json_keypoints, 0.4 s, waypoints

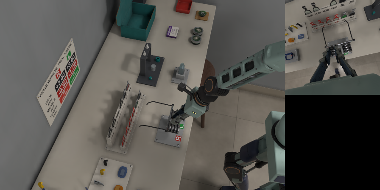R 469 -35 173, 42 -3 -91, -9 -100 0, 17. Camera 489 653 1247, 10 -59 -80, -98 -18 0
{"arm": {"points": [417.8, -31.1, 281.5, 470.2, -16.8, 172.9, 466.9, -53.7, 172.8]}}

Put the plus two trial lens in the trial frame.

{"arm": {"points": [417.1, -32.2, 264.7, 468.9, -20.3, 156.0, 466.1, -51.8, 155.8]}}
